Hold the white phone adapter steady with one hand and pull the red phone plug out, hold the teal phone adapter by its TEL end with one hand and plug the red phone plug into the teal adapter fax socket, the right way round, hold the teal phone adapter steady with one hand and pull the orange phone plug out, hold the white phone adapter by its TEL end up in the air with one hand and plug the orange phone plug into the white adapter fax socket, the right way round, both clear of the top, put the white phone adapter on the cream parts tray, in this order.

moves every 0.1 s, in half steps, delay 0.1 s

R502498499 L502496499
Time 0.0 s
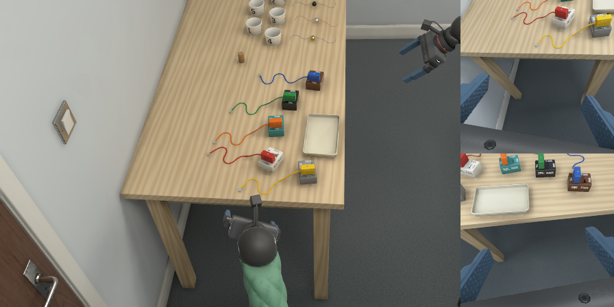C548 R601779577428568516510487599110e741806527 L473778441489564576593534485110e502827309

R502492499 L502492499
R502480499e494486501 L504480498e496482505
R504464498e494470501 L504464498e497466504
R504448498e494456501 L504446498e494450506
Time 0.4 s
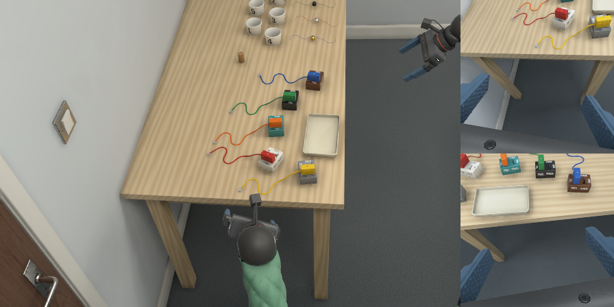C548 R601777577428568516510487599110e740805528 L473775441489564576593534485110e501826309

R504446498e493454504 L504444498e490448507
R502444499e491454505 L502444499e490448507
R502452499e492458502 L502452499e496452505
R502456499e493460499 L502456499e497456504
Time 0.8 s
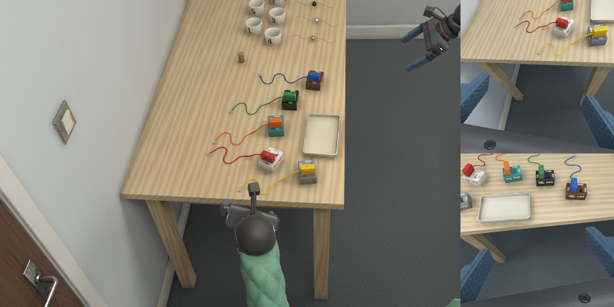C548 R601766577428568516510487599110e740795528 L473765441488564576593534485110e500816310

R503452501e494458501 L502452499e496454505
R504452500e494458501 L504452498e496454505
R504458498e494462501 L504456498e497458504
R504464498e495464498 L504464498e502462504
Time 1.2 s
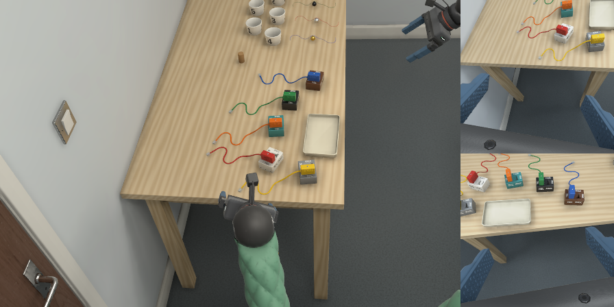C548 R601757577428568516510487599110e740786528 L473756441489564576593534485110e500807309

R502478499e495476496 L502478499e505474504
hold
R502500499
hold
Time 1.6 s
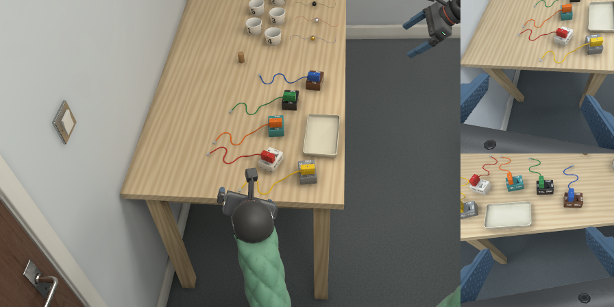C548 R601754577428568516510487599110e741781527 L473753441489564576593534485110e502802309

hold
R469514489502492495495 L503516523501504497496
R435534480502482490491 L506538549503508494493
R408550476502478487500 L503554566503510492500
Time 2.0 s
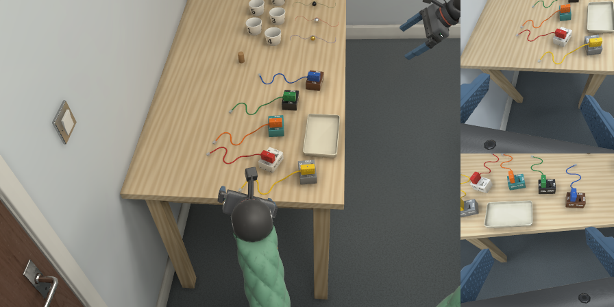C548 R597756576429570514505486599104e739781528 L473755444491564576593533483103e502803310

R406552477504476486495 L502556567502512490496
R404550472504476486500 L504554568503512489500
R408546472502476487495e400508512 L508552566503512489497e507528555
R409548469502476487500e396508509 L510552570503512489500e508530562
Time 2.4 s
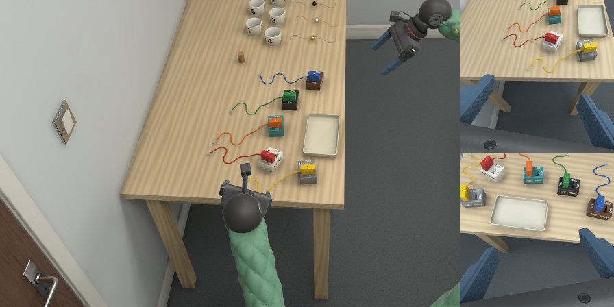C548 R576768571435576504487484598091e722782532 L473767459502563578593527476096e502806317

R410548471504476486495e398502509 L509552568503512489496e505528561
R409548469504476486500e397496507 L507552569504510491500e507524560
R409546469504476486495e395494503 L507552569504510491497e508524562
R408546467504476486500 L508552571503512489500e508522566
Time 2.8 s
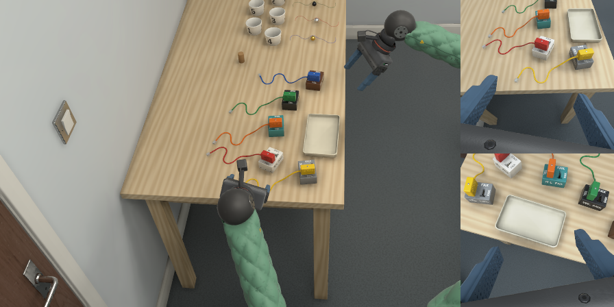C548 R557778565443582495469485594081e702783534 L474779473513561578593520469089e504812328

R407546465504476486496 L508552571503512489496e510522570
R410546466502478487500 L507550569504512491500e510520570
R412544465502478487495 L510550570504512491496e511520571
R410544462504476486500 L512550570503512489500e511518576
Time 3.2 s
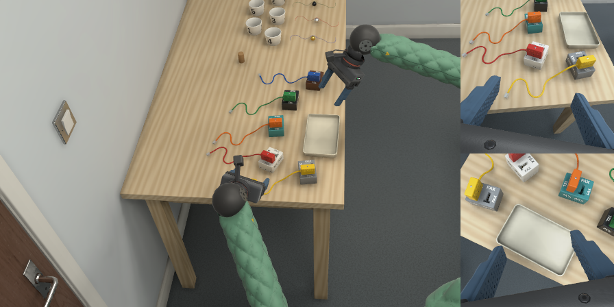C548 R537789559453587487452487587072e682781534 L475791488524558578591514461081e506816340

R411540464504476486500 L510548570502510490500e512514575
R411542461504476486500 L512546570503510492500
R411542461504476486500 L512548570503510492500
R411540456504476486500 L513546572504512491500
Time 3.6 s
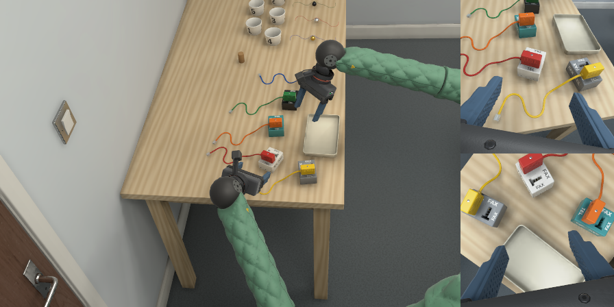C548 R518799551465592482437491577072e660776531 L477802503534554577589508454081e508819353

R410538455504476486497 L513546572503512489500
R416536456504478486500e375468448 L512542566502510490500e515504580
R417534454502478487497 L514540565503510492500e516502582
R427530457503480489497 L514534561503508494500e515498576
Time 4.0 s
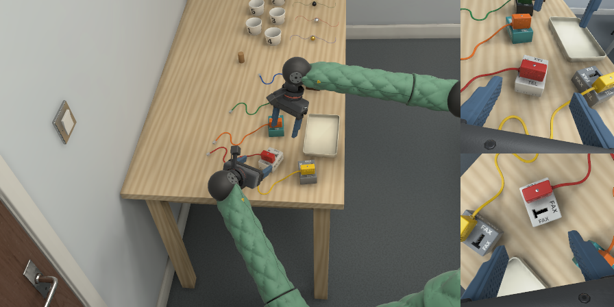C548 R499808543478595479424497565069e637770524 L479812517545550574585502447081e511820367

R440524464504484491500 L513528550502506495500e510494565
R465512476504490495500 L510514531500504496500
R490500489502496499500
L503494501
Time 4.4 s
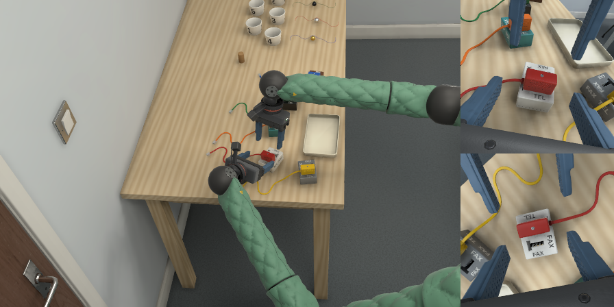C548 R488812537486597479418500557069e620764515 L481818526550547573582500443081e514820378

hold
hold
hold
L502496499
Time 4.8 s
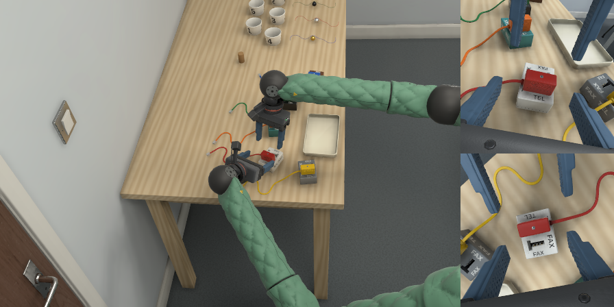C548 R489812537485597479417500556069e620764515 L481817526550547573582500443081e513820378

R504494500 L504494498
hold
hold
hold
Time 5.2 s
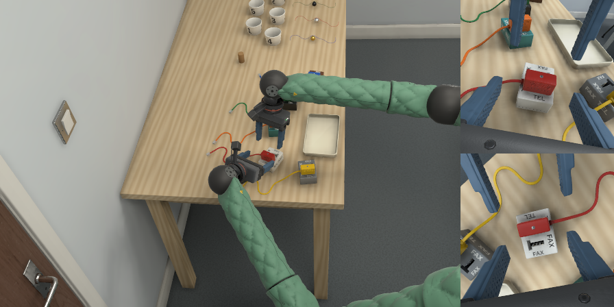C548 R489812537485597479418500557069e620764515 L481817526550547573582500443081e513820378

R497510486500500500497 L508526503501500502487
R492524472 L513556507501500502485
R492536472 L520568517
R496536484500500500496 L522554525e526512532
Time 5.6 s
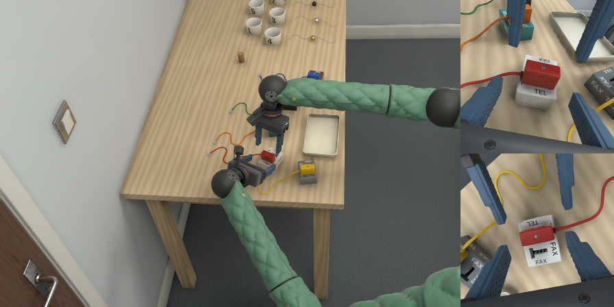C548 R487816533486597479417500556066e619765513 L482825527550547573582500443068e515821378

R501534493 L525542530
R503528496 L523526526
R504514498 L515510515
R503502496 L506500503
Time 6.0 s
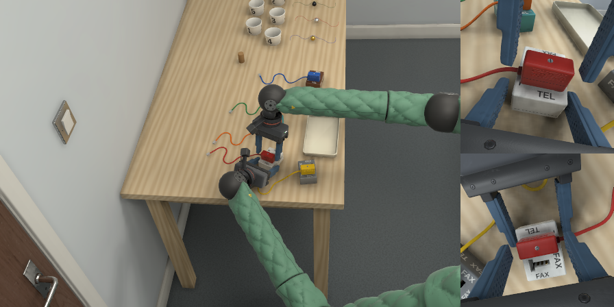C548 R487823532486597478417501556062e618768511 L487833533550547573582500443066e519824382

hold
R504496498500500500460 L502496499502500499460
R502496499500500500460 L502496499502500499460
R502496499501500502460 L502496499500500500460
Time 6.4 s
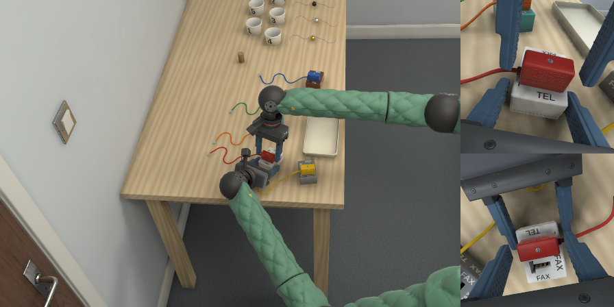C548 R487823532486597478417501556053e618768511 L487833533550547573582500443055e520824382

R504496498500500500460 L502496499498498501490
R504496498500500500490 L503496501500498500490
R504496498500500500490 L503496501500500500490
R504496498501500502490
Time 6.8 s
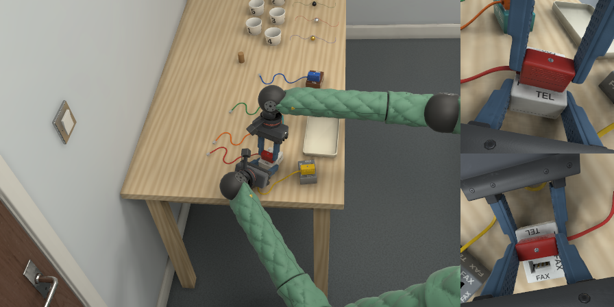C548 R487823532486597479417500556044e618768511 L487833533550546573583501444054e520824382

L502496499
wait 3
R504496498
hold
L503496501
hold
hold
R504492498 L503498501
R504486498 L503500501
R503478496
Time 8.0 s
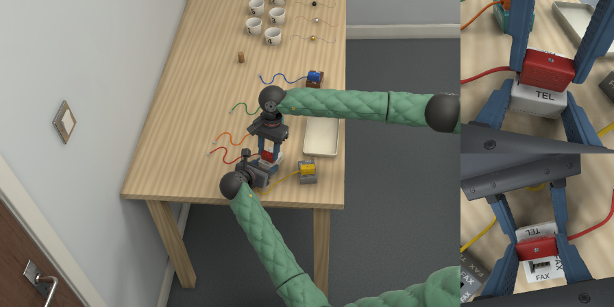C548 R487823532485597479417500556044e618768511 L487833533550547573582501443054e520824382

R503470496
R503458496
R504450498 L502504499
R502446499
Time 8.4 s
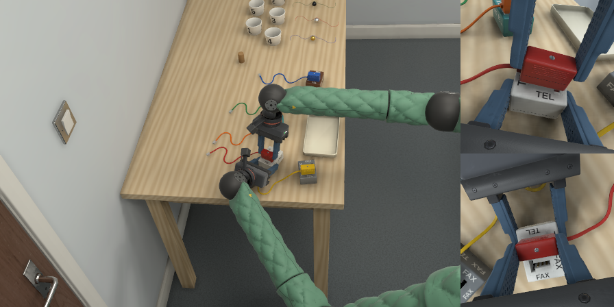C548 R487820532485597480417500556044e619768512 L487832533550546573582501443054e520824382

R504458500 L503494501
R502472499
hold
hold
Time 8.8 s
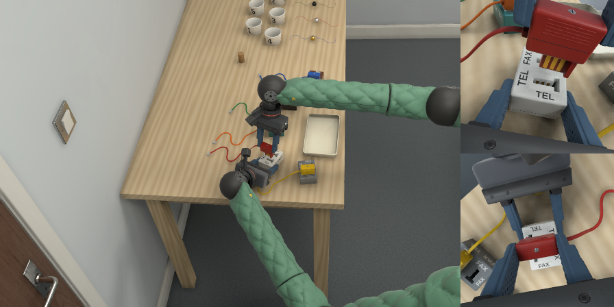C548 R487812532485597479417500556044e619764514 L487833533550547573583500444054e520824382

hold
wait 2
R504494500
R506494499
hold
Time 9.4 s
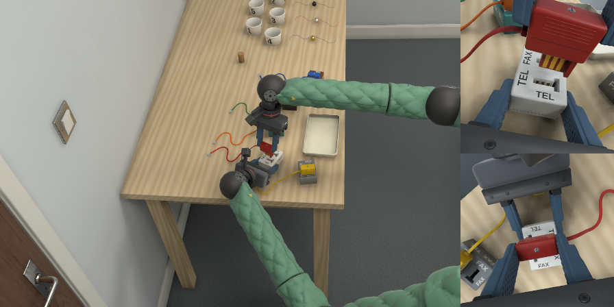C548 R487812532485597479417500556044e619764514 L487833533550547573583500444054e520824382

hold
hold
hold
L502496499500500500518
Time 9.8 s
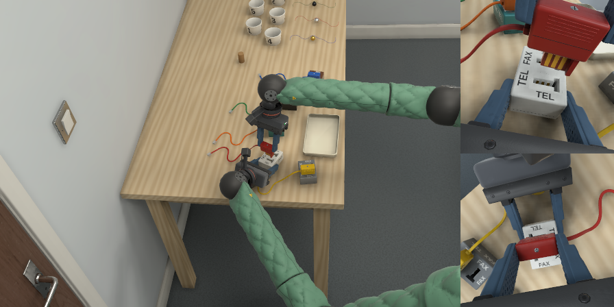C548 R487812532485597479417500556044e619764514 L487833533550547573583500444054e520824382

hold
hold
hold
R506492515502496504500 L502482499498494501500
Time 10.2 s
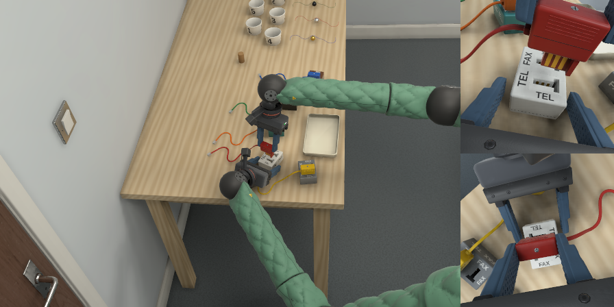C548 R487812532485597479417500556044e619764514 L487833533550547573583500443072e520824382

R513484541506486511500 L498456496495486503500
R520476568509478518500e508490511 L496434502493478504500e491494505
R523474578509474522500 L500422513490474503500e492490515
R523476583511472521500 L508426532490472503500e495488534
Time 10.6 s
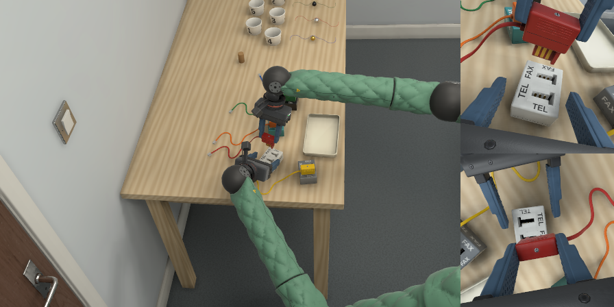C548 R489809542480596481412491547044e622764517 L486824533541550576588500453072e518823380

R522478584511472521500 L512436548490472503500e498486548
R522480584511472521500 L519454562490470503500e508488562
R523480585511472521500 L527468572488470504500e515488571
R524482584512474523500 L529484573488472504500e522490576
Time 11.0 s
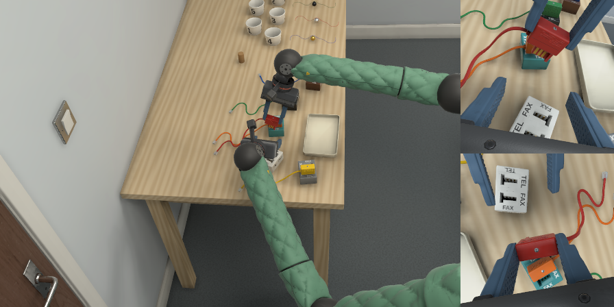C548 R493806559469594483407474527044e629762522 L489813544524557579596498472072e518822387

R523490583512474523500 L528498569491474505500e529492575
R522504572510476519500 L525506564493476504500
R516516557509478518500 L523512556493478504500
R511522533507484514500 L518508538495484503500
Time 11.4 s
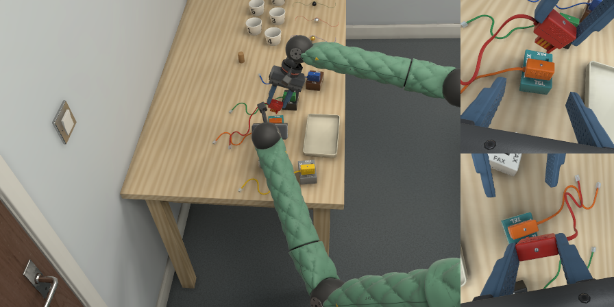C548 R497805575459590483409459507044e633761526 L494813558508562578599499490072e524821400

R506512515 L512504519
hold
R504494498502500499500
hold
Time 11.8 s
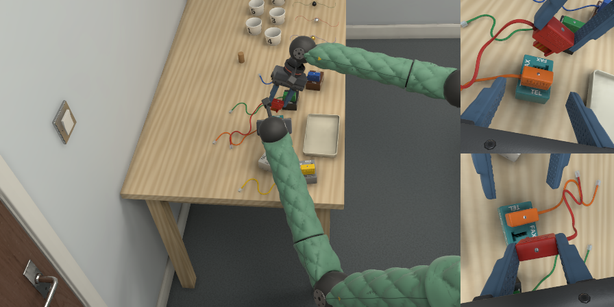C548 R498808579456588484411455502044e634762526 L495815562504564577600500495072e526820404

L502514504500500500496
L501542511
R504494498 L502564517498500501494
L504564525e520498530
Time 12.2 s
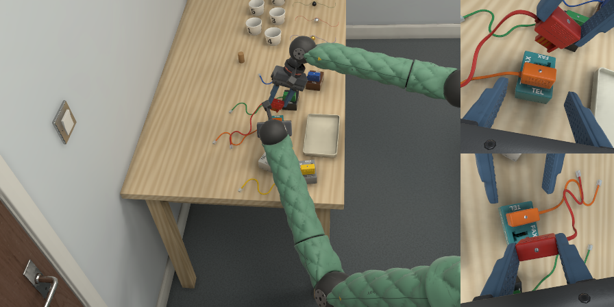C548 R498808579456588484410456501044e634762526 L495821563504564577600500495066e527821404

L505552531e521494536
R504496498 L505536531500500500500e516490539
L502520521
L503506510
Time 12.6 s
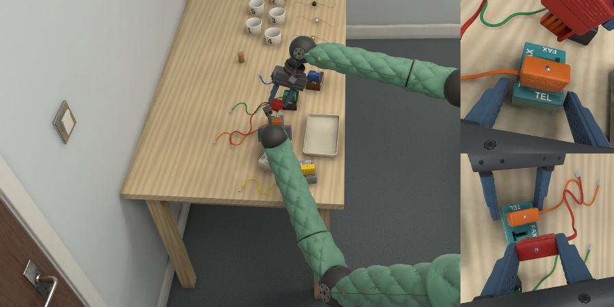C548 R498808579456588484410456501044e635762526 L495831570504564576600500495066e531821408

hold
hold
L502496499500500500460
R502496499 L502496499500500500460
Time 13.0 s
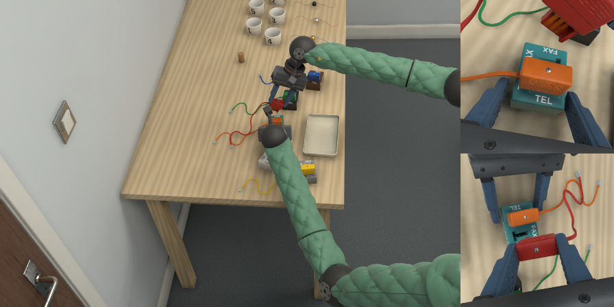C548 R498808579456588484410456501044e635762526 L495832570504564576600500495066e531821409

L502496499500500500460
L504496498500500500490
R516492496497500499500 L505494497500500504490
R536490490494500494500 L510492497501500515490
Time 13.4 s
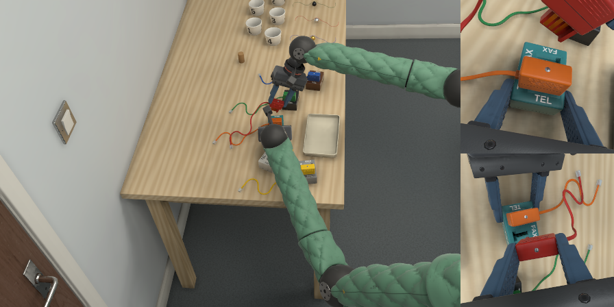C548 R498808579456588484410456501044e634762526 L495832570504564576600500495054e531821409

R547494486493498490500 L513488495501500524500
R543502487493498490500 L515488494501500527500
R530514489493500490500 L514490493501500527500
R519522490493500490500 L511494492501500524500
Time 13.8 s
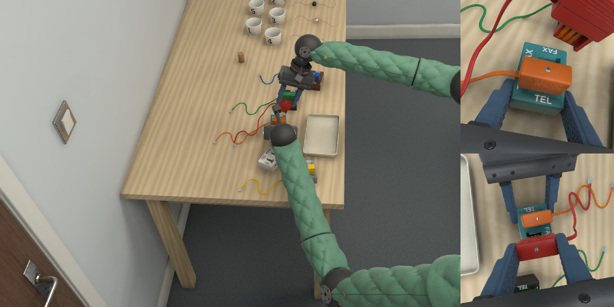C548 R506808576461590479408461503044e640763528 L498830569494564577599516495054e531822407

R507526492494500494500 L512494493501500524500
R500528496495500496500 L512494493502500526500
R499520498 L513494495502500521500
R501506497 L507496496501500511500
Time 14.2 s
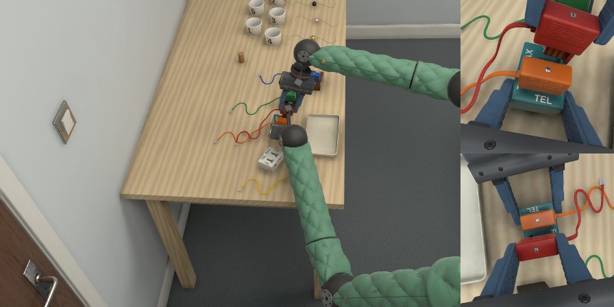C548 R507815575466591475406466504044e638764527 L500830568483561578594533495054e532824404

hold
L502496499
R502496499
hold
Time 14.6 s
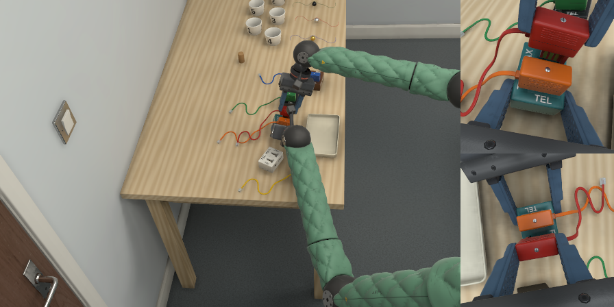C548 R506815575466591476406466504044e637764527 L500830568481560578593536495054e532824403

hold
R502494499502500499500
R500498500
R498502501
R500506500
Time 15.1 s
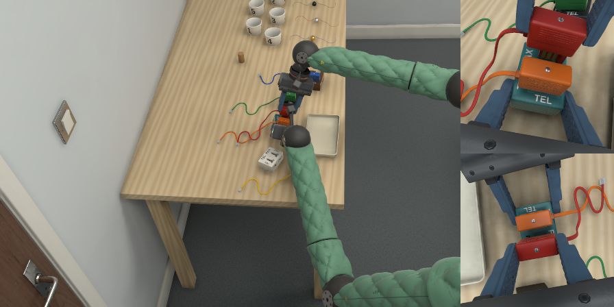C548 R506815575466591476406466504044e636763526 L500830568481560578593536495054e532824403

R499506498
R497510499
R496516497
R495520498
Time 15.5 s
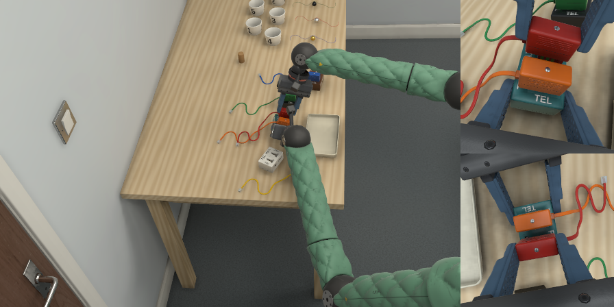C548 R505818576466591476406466504044e635763525 L500830568481560578593536495054e532824403

R492522497
R495522498
R495520498
R497520499
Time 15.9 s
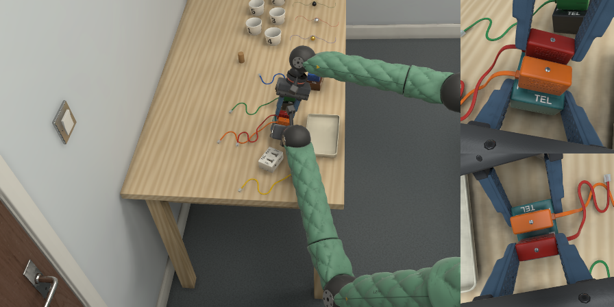C548 R504821576467591476406467504044e631763524 L500830568480560577593536496054e532824404

R499514498
R501508497
R505498497
R508494498
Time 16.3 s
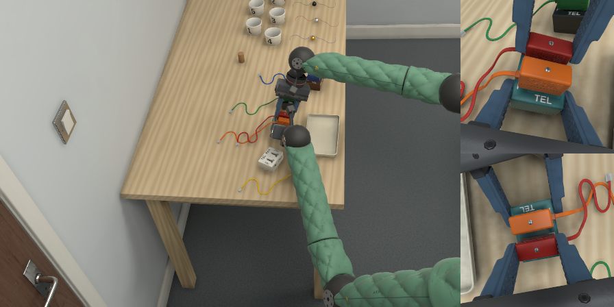C548 R503822576467591476406467504044e630763523 L500830568480560577593536496054e532824404

R508492498
R505492497
hold
hold
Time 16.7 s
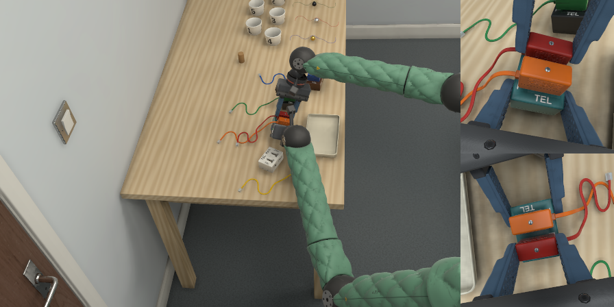C548 R504822576466591476406466504044e632764524 L500830568481560578593536495054e532824403

R504494498500500500516
R504494498
hold
hold
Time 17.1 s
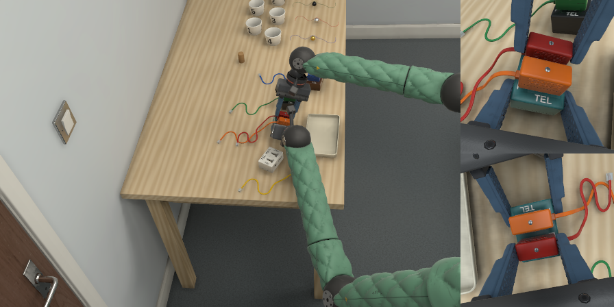C548 R504821576467591476406467504056e632763524 L500830568481560578593536495054e532824403

R505494488499500503500
R506488472495500503500
R504490464493498504500
R499498464493498504500
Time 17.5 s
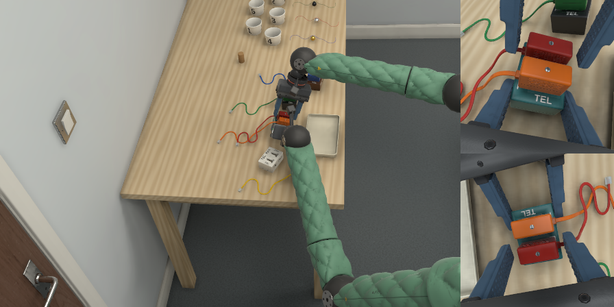C548 R504821573466591475406466505060e634765525 L500830568481560578593536495054e532824403

R497504472495498503500
R500502487496500502500
hold
hold
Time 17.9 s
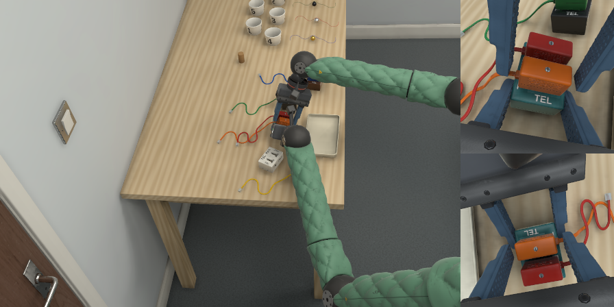C548 R503821568464589471407464505060e635768524 L500830568481560578593536495054e532824403

R504496498500500500460
R504496498500500500460
R504496498500500500460
R504496498500500500460
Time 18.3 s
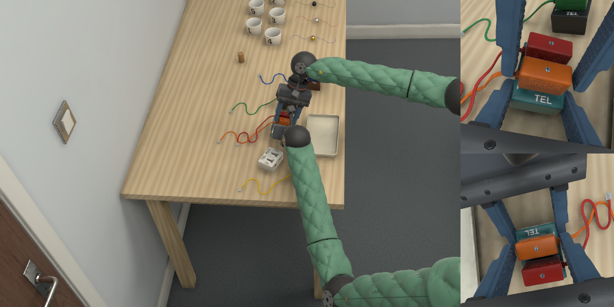C548 R503821568464589471407464505044e635768524 L500830568481560578593536495054e532824403

R504496498500500500490
R504496498500500500490
R504496498500500500490
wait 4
R505490497 L502500499
R506486499 L500502500
R508478498
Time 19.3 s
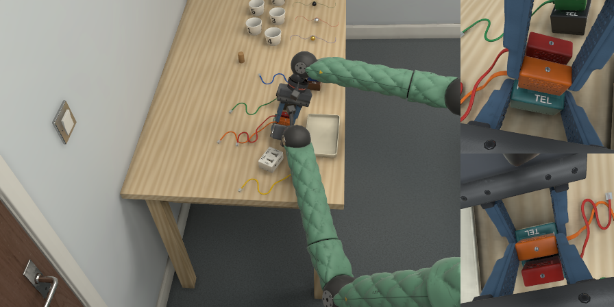C548 R503821568464589472407464505044e636768524 L500830568481560578593535495054e532824403

R512470498 L499504498
R514462497e489492497 L499504498
R518458500 L500502500
R517460498 L503498501
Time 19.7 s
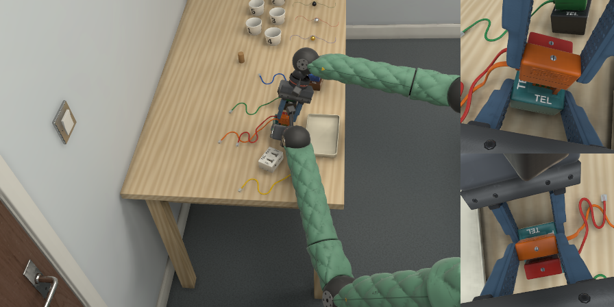C548 R505816568464589472407464505044e638768525 L500830568481560578593535495054e532824403

R515464499
R508474498
R506488499
hold
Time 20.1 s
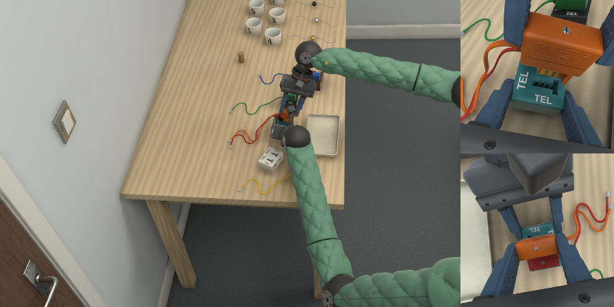C548 R507811568465589471407465505044e641767527 L500830568481560578593536495054e532824403

L502498499
L502498499499500498500
L496498502498500488500
L489498506499500476500
L486500507498500467500e497482533
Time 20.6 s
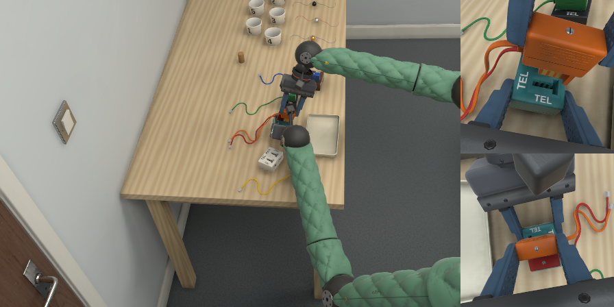C548 R507811568465589471407465505044e641767527 L500830568483561577595532495054e532824404

L488500507497500465500
L488502507498500467500
L489504506499500469518
L495502503500500479500
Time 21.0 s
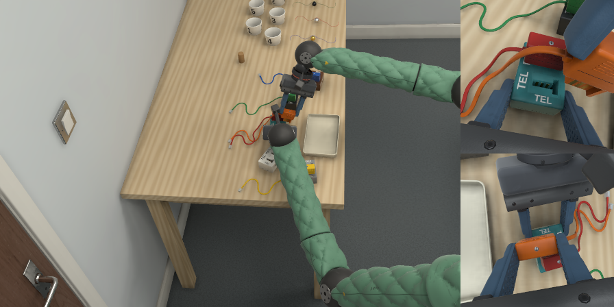C548 R507811568465589471407465505044e641767527 L497831570498565576599510495054e531821408

hold
hold
L502492495500502500500
L499478476500510500500
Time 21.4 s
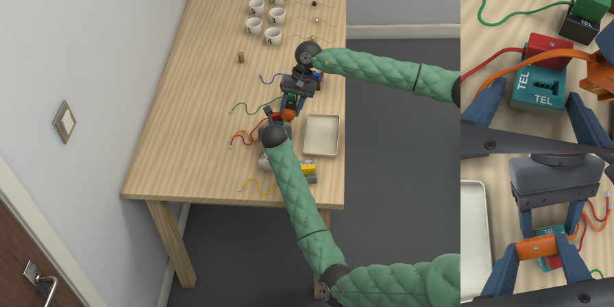C548 R507811568465589471407465505044e641767527 L496832570504564576600500495072e530820409

R501496497500502500500 L492460450500520500500
R492494481497510495500 L482454423500530500500
R484492465496518488500 L476458408500536500500e446486449
R478492455496524484500 L473466397500538500500e448486444
